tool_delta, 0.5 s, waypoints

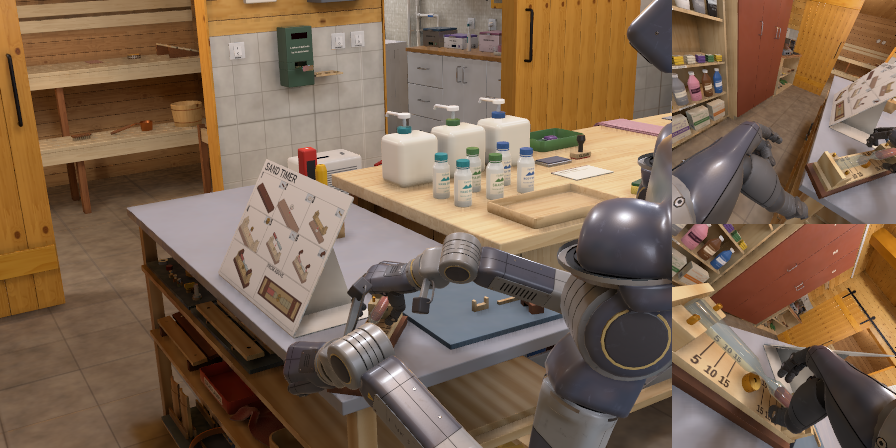R 43 627 1382, -18 87 45, -89 -34 30, 41, tips 15 18 124, 23 74 126, 6 74 125, -10 42 59, -22 41 54. L -45 599 1119, 24 64 73, 95 0 -32, 64, tips 15 7 124, 15 -100 125, 6 -43 74, -10 -40 66, -22 -39 59. Base. Camera 1494, -1 31 95, 100 5 0

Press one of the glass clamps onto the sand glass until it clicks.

R497503492500500501501t501500500i500502500m500501500r500499507l500499505 L500500500500500500501t500500500i500500500m500500499r500500499l501500500 B500500500
